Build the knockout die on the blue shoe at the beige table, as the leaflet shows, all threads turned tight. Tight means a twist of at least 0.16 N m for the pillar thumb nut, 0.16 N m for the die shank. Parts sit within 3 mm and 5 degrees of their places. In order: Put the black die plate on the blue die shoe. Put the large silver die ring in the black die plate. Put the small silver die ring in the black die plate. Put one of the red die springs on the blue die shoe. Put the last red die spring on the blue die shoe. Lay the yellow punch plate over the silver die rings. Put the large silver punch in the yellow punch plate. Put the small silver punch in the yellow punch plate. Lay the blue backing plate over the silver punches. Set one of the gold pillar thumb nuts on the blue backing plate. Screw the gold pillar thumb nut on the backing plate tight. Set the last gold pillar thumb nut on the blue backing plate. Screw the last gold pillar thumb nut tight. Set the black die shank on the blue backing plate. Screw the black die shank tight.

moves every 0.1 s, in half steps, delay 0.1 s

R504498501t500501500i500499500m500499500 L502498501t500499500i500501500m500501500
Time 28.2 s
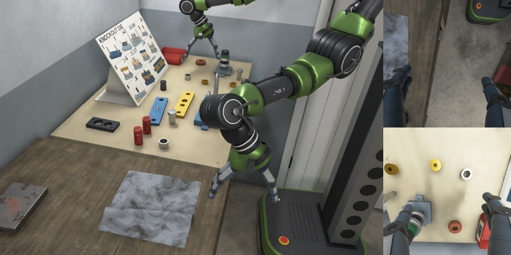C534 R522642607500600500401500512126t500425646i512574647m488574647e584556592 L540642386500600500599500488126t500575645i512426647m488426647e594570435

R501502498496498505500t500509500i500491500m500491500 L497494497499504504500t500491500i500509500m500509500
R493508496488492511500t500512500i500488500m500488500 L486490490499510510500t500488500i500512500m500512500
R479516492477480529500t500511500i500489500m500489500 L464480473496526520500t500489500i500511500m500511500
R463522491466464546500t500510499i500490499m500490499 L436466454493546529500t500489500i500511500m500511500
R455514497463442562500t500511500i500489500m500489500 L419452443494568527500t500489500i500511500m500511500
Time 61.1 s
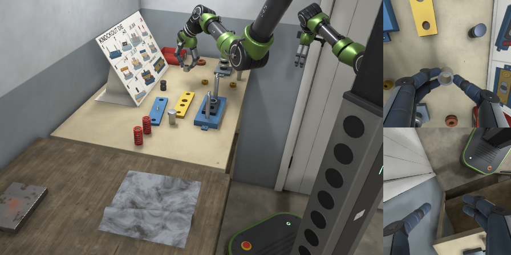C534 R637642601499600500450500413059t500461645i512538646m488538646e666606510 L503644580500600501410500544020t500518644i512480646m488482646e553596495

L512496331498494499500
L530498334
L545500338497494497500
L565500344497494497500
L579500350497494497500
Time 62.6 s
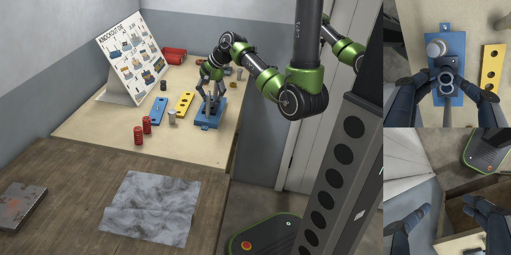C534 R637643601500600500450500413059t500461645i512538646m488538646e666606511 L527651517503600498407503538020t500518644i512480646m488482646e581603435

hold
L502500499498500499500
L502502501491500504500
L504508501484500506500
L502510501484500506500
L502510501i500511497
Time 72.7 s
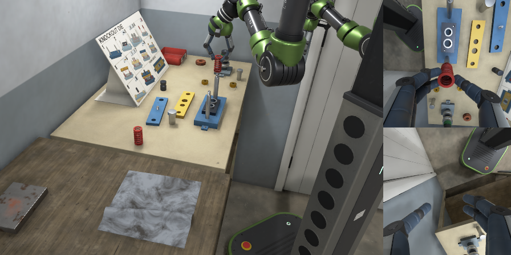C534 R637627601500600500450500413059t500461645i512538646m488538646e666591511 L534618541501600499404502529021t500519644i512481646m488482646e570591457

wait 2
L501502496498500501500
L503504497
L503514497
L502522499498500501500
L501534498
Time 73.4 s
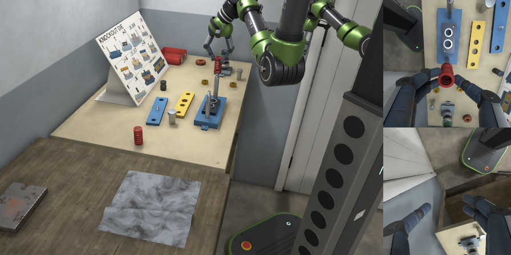C534 R637627601500600500450500413059t500461645i512538646m488538646e666591511 L534619541501600498404501529021t500519644i512481646m488482646e570591457

L501544498
L501554498
L501564496
L501572498
L501580498
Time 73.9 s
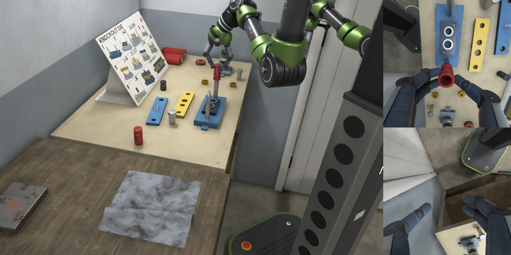C534 R637627601500600500450500413059t500461645i512538646m488538646e666591511 L534627541501600497404501529021t500519644i512481646m488482646e570591455

L501584498
L501582496
L501570496502500501500
L501552496
L501536498
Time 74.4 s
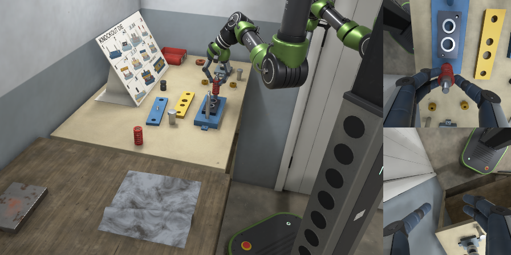C534 R637627601500600500450500413059t500461645i512538646m488538646e666591511 L534643541501600497404501529021t500519644i512481646m488482646e571591453

L501522498
L501512498
hold
hold
hold
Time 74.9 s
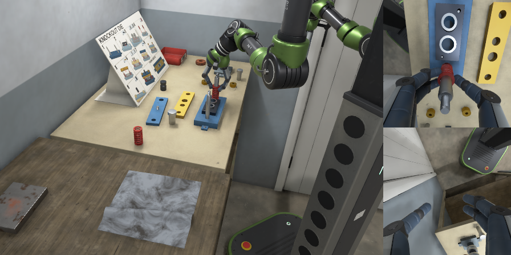C534 R637627601500600500450500413059t500461645i512538646m488538646e666591511 L534648541500600498404501529021t500519644i512481646m488482646e571591453

L501500498t500493498i500507498m500506498
L501500498500498500500t500498499i500502499m500502499
Lt500501500i500499500m500499500
L501496498t500502500i500498500m500498500
L501482498500500500500t500503500i500497500m500497500
L501462498500502500500t500504500i500496500m500496500
L497428497t500511500i500489500m500489500
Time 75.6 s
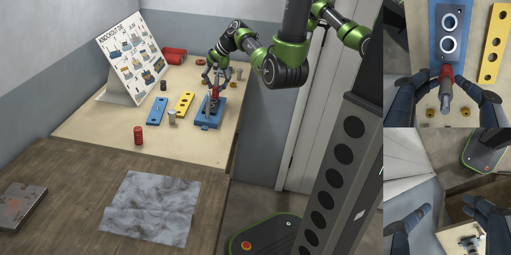C534 R637627601500600500450500413059t500461645i512538646m488538646e666591511 L534648540500600498404501528025t500522645i512479646m488479646e571591453

L491400489500498500500
L467392463500490500500
L440406434500480500500t500503500
L413438406500472500500
L395468388500466500500
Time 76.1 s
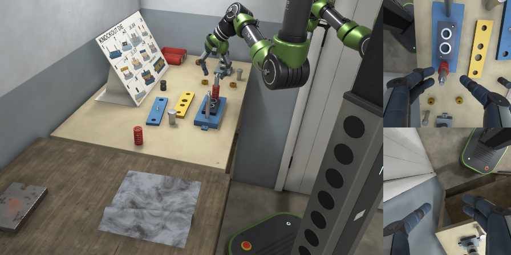C534 R637627601499600500450500413059t500461645i512538646m488538646e666591511 L530632537500600498403501525047t500533645i512469646m488469646e572591452

L388488377499462502500
L384496376499462502500
L385500374499462502500
L384500376501462502500
L384500376499462502500
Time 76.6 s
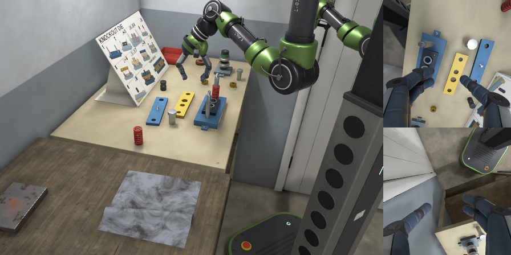C534 R637627601499600500450500413059t500461645i512538646m488538646e666591511 L508628515501600499400501501047t500533645i512468646m488469646e576590448

L384500376499462504500
L382500376499462504500
L383500374499460504500
L383500374499460502500
L384506376499462502500
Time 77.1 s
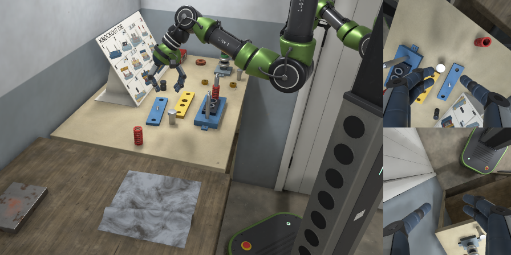C534 R637627601499600500450500413059t500461645i512538646m488538646e666591511 L486628491501600500403501476047t500533645i512468646m488469646e575591453

L395532388499466502500
L410564403499470502500
L440588434
L468596461
L488580484
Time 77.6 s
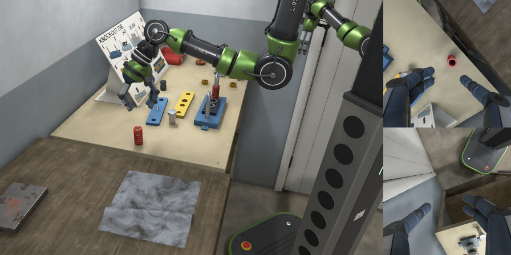C534 R637627601500600500450500413059t500461645i512538646m488538646e666591511 L466635471501600501411501455047t500533645i512468646m488469646e564591458

L497560495
L502534499
hold
hold
hold
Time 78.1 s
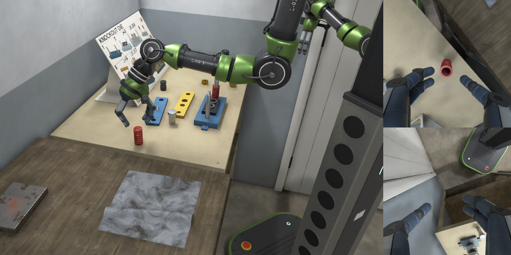C534 R637627601500600500450500413059t500461645i512538646m488538646e666591511 L464646469500600500411500453047t500533645i512468646m488469646e564591458

hold
hold
L502508499i500501500
L502516499t500496500i500504500m500504500
L502530499499498502500t500500501i500501500m500501500
L502536499t500495500i500504500m500504500
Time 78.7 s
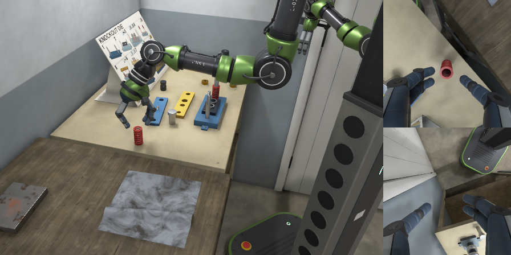C534 R637627601500600500450500413059t500461645i512538646m488538646e666591511 L465648469500600500411500453044t500531645i512470646m488470646e564591458

L502538499t500499500i500501500m500501500
L502532499500500500500t500496500i500503500m500503500
L502522501t500501500i500499500m500499500
Li500499500
hold
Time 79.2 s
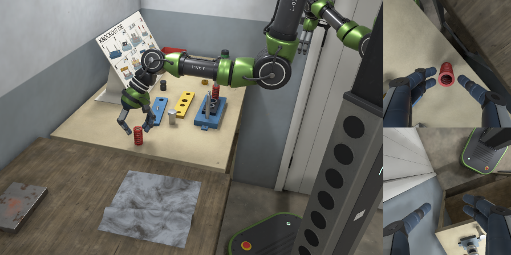C534 R637627601500600500450500413059t500461645i512538646m488538646e666591511 L465654469500600500412500453040t500529645i512472646m488472646e564591458

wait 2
Lt500497500i500504500m500504500
Lt500489500i500511500m500511500
Li500511500m500511500
Lt500489500i500511500m500511500
Lt500498500i500502500m500502500
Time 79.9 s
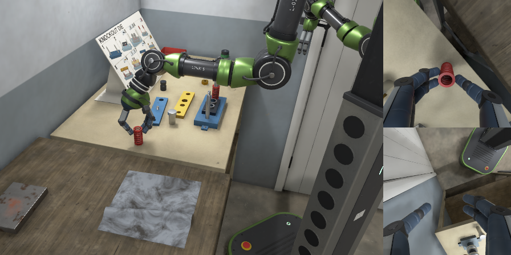C534 R637627601500600500450500413059t500461645i512538646m488538646e666591511 L465655469500600500412500453025t500522645i512479647m488480646e564591458

Lt500495498i500504498m500503499
Lt500490496i500508497m500506498
Lt500490496m500507497
Lt500489496i500510497m500508497
Lt500492498i500509498m500507498
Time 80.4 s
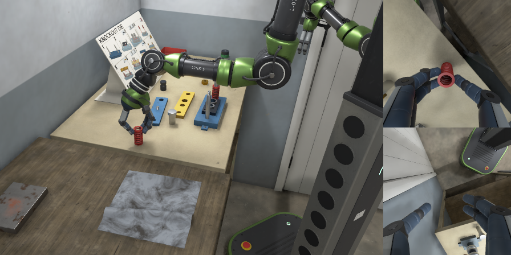C534 R637627601500600500450500413059t500461645i512538646m488538646e666591511 L465655469500600500412500453021t500519645i512480646m488482646e564591458

Lt500494498i500508498m500505499
hold
Lt500493498i500507498
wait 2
L501482498
L504462499
L513430504500502500500
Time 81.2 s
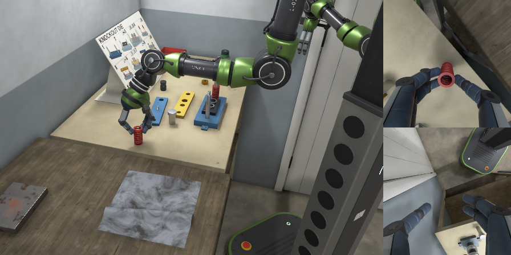C534 R637627601500600500450500413059t500461645i512538646m488538646e666591511 L464654469500600500412500453021t500520645i512480647m488482646e564591458

L528404512500504500500
L554388528500506500500t500492498i500508498
L581388545500510500500t500491497i500509497m500506498
L608402559501514498500t500490497m500507498
L624418568501516498500i500510496
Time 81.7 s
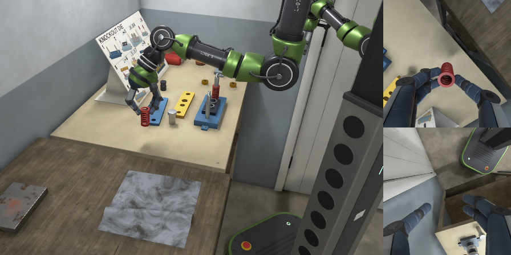C534 R636627601500600500450500413059t500461645i512538646m488538646e666591511 L473636474499600500410499456021t500520645i512480647m488482646e569591456

L633432572501516498500i500510497
L636442575501516498500
L638446576501516498500
L638448576501518496500
L638450576501518496500
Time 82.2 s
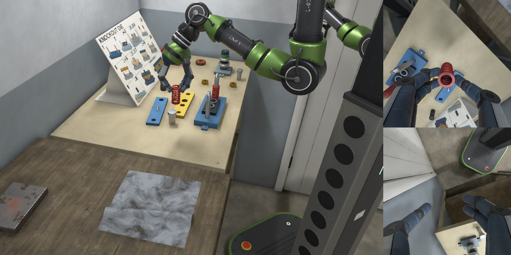C534 R637627601500600500450500413059t500461645i512538646m488538646e666591511 L498623488499600499406499466021t500520645i512481646m488482646e583590448

L635454573501518496500
L621466565501514496500
L599480552501512498500
L565500534
L535514516
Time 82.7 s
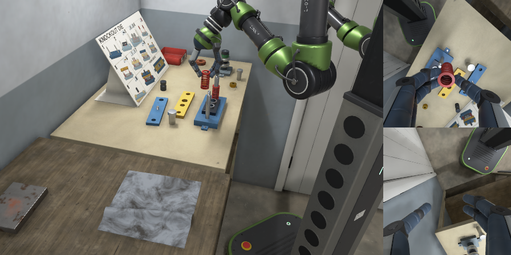C534 R637627601500600500450500413059t500461645i512538646m488538646e666591511 L521616501500600499403500476021t500520645i512481646m488482646e583588438

L513518506
hold
L502504499501500498500
hold
hold
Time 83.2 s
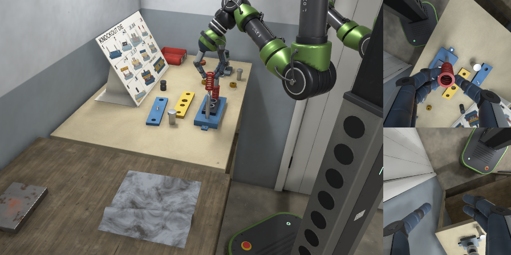C534 R637627601500600500450500413059t500461645i512538646m488538646e666591511 L524618503501600499403501477021t500520645i512481646m488482646e582588436

hold
L500502500
L500506500499500498500
L500514500
L501522498
L501534498
